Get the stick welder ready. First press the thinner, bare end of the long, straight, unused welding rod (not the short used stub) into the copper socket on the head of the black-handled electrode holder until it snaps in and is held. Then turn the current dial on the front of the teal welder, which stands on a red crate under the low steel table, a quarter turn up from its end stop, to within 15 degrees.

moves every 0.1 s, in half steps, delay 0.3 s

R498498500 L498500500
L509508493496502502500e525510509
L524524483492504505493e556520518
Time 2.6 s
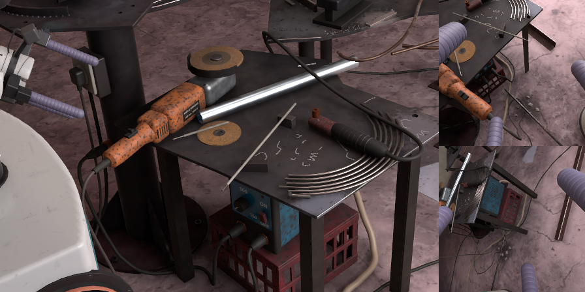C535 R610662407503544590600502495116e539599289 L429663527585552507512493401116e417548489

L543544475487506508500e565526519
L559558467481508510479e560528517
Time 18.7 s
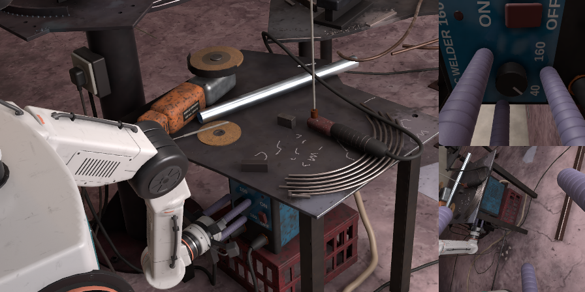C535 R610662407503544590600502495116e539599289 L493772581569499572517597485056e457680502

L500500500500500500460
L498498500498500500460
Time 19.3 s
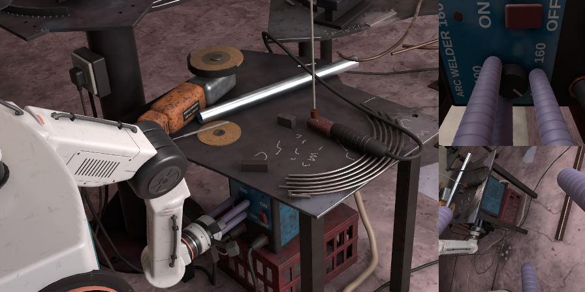C535 R610662407503544590600502495116e539599289 L493772581569500572516597484030e456680502

hold
hold
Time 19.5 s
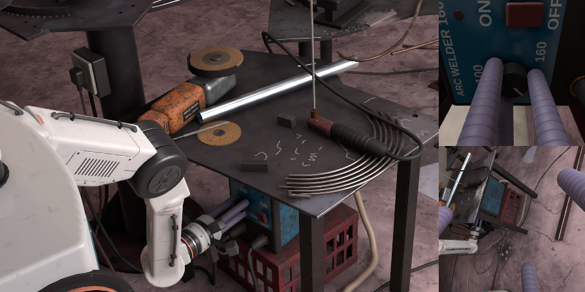C535 R610662407503544590600502495116e539599289 L493772581569500572516597484030e456680502

hold
L502500498527500529500
L502500498555500558500
L502500498564500567500
L502500498564500567500e515518468
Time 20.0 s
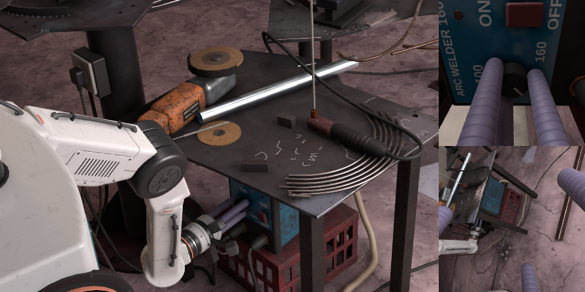C535 R610662407503544590600502495116e539599289 L493772581569500572516597484030e456680502

L502500498566500569500
L502500498566500569500
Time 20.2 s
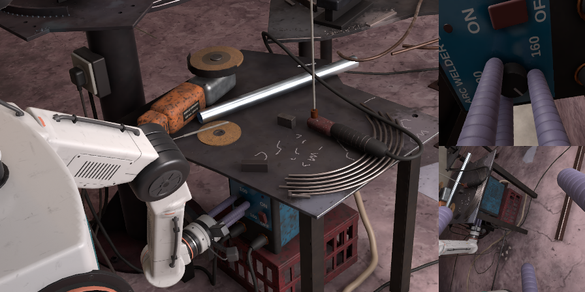C535 R610662407503544590600502495116e539599289 L493772581569500572495600505030e458681500

L502500498564500567500
L502500498564500567500
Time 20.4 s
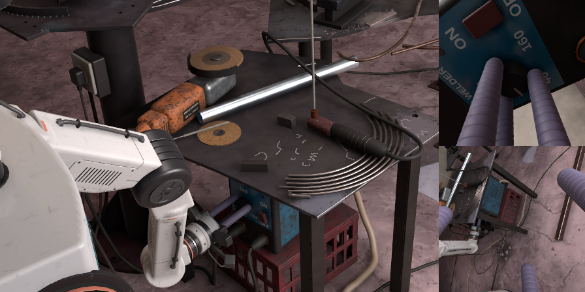C535 R610662407503544590600502495116e539599289 L493772581569500572470591528030e459683497

L502500498557500560500
L502500498532500535500
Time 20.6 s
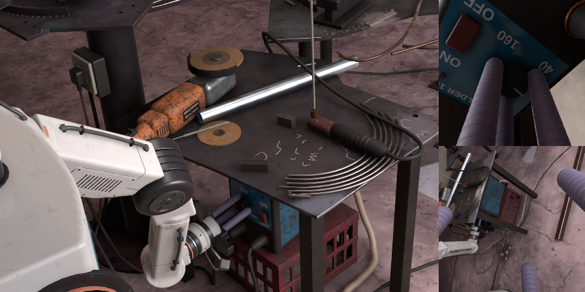C535 R610662407503544590600502495116e539599289 L493772581569500572449570549030e461684494

hold
hold
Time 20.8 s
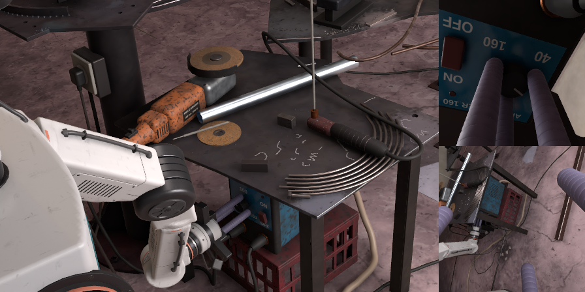C535 R610662407503544590600502495116e539599289 L493772581569500572435542563030e461686491

L502500498500500500520
hold
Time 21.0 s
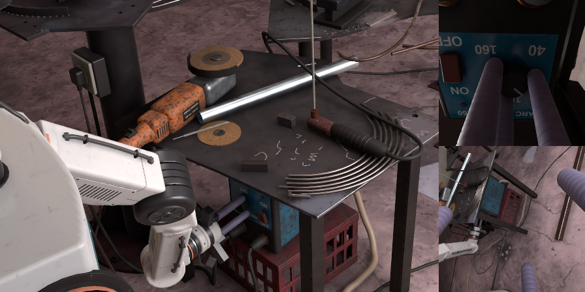C535 R610662407503544590600502495116e539599289 L493772581569500572430523568030e462686490

hold
L500498500
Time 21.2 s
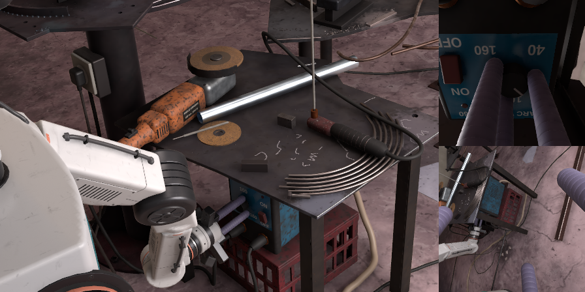C535 R610662407503544590600502495116e539599289 L493772581569500572430522568030e462686490

hold
L489498491500494500500
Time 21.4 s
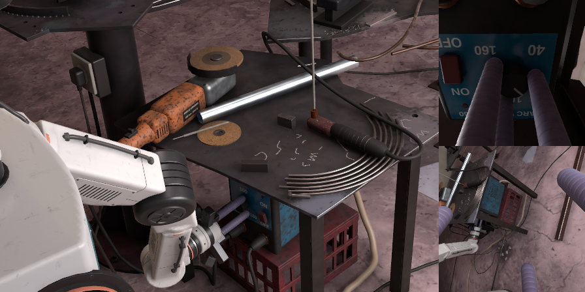C535 R610662407503544590600502495116e539599289 L493773581569500572430522568037e462686490

L475498477500486500500
L468498469500478500500
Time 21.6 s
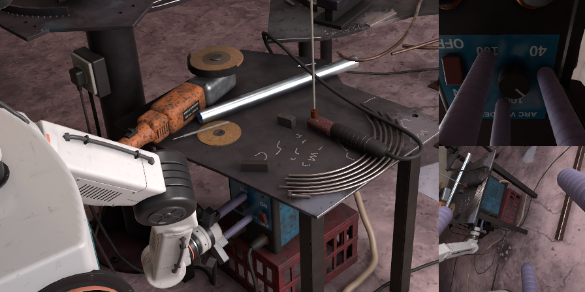C535 R610663407503544590600502495116e539599289 L493773581569500572430522568050e462686489

L466498470500472500508
L470498467500470500500
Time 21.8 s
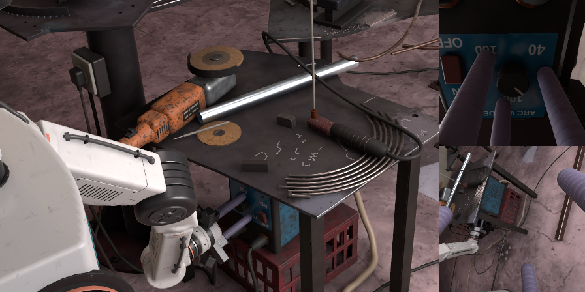C535 R610662407503544590600502495116e539599289 L492773580568500573428522566050e463686489

L470500465502470500524
L474500465502468498500
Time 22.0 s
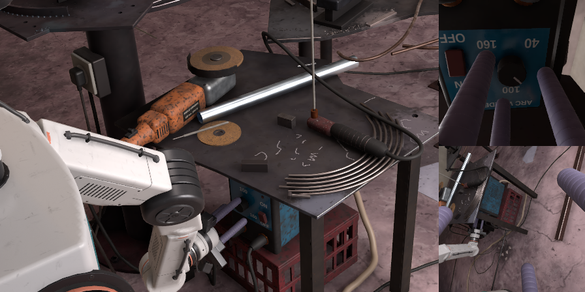C535 R610662407503544590600502495116e539599289 L489772576562500578423522561050e466684487

L478500462500468498505
L484498466500474500500
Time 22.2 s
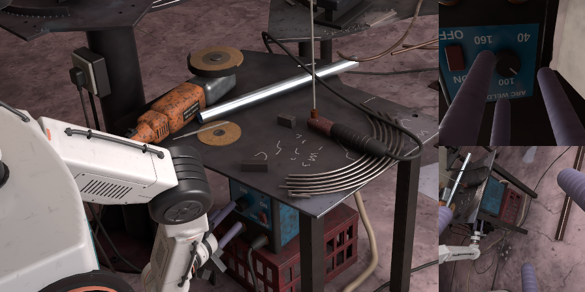C535 R610662407503544590600502495116e539599289 L485772573553501585417522551055e469681485

L489498475500480500500
L494500487500488500500
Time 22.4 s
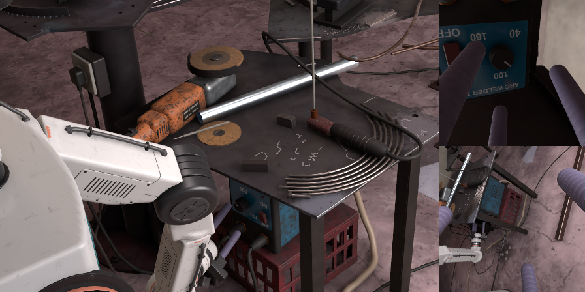C535 R610663407503544590600502495116e539599289 L482773569542500591411522541074e472680483

hold
hold
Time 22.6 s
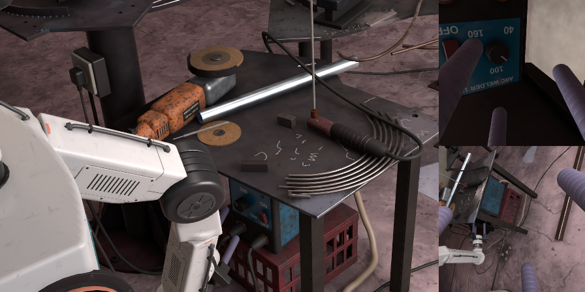C535 R610663407503544590600502495116e539599289 L481772565533500595408521532080e474678482

L500498500
hold
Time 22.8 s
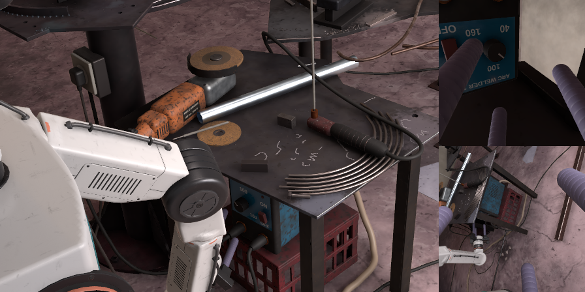C535 R610663407503544590600502495116e539599289 L480772563528500596406522528080e475677481

hold
hold
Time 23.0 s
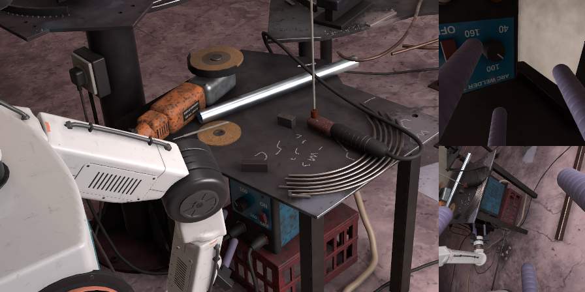C535 R610662407503544590600502495116e539599289 L480773563527500596406521527080e475677481

hold
hold
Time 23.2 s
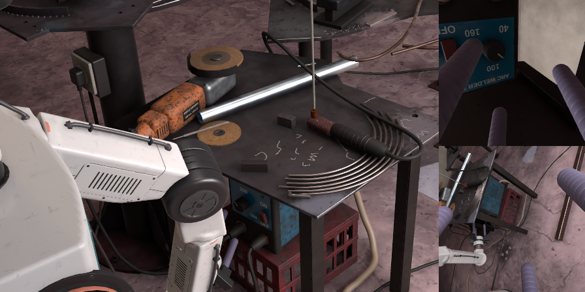C535 R610662407503544590600502495116e539599289 L480772563528500596406521527080e475677481

hold
hold
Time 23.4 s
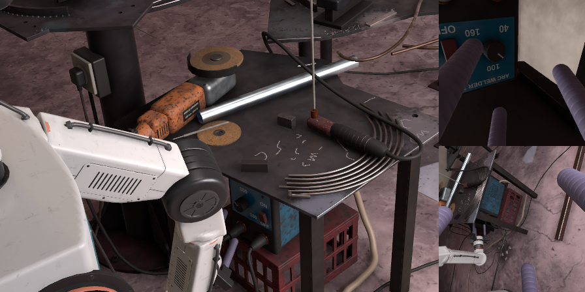C535 R610662407503544590600502495116e539599289 L480772563528500596406521527080e475677481

hold
hold
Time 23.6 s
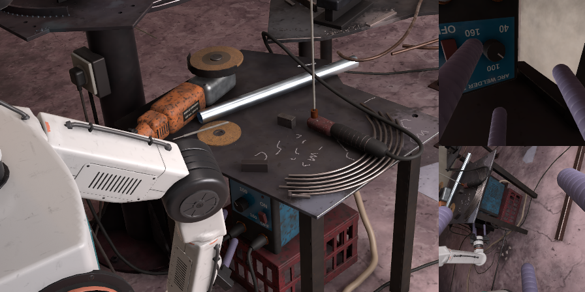C535 R610662407503544590600502495116e539599289 L480772563528500596406521527080e475677481

done
